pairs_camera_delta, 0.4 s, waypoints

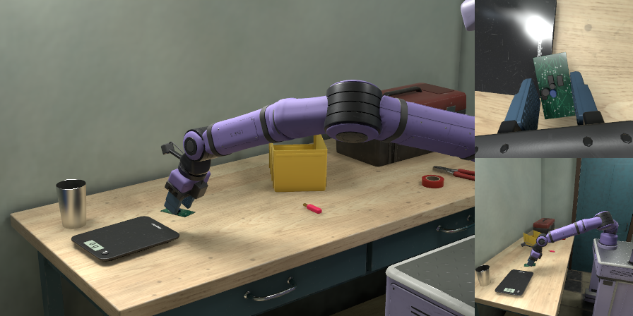R -143 110 1924, -35 76 55, 61 -26 75, 39. Camera 793, -2 -95 -31

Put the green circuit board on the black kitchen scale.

position x=-90 y=+26 z=-9 rotation rx=+2.2 ry=-3.0 rz=+1.5 grip=-38
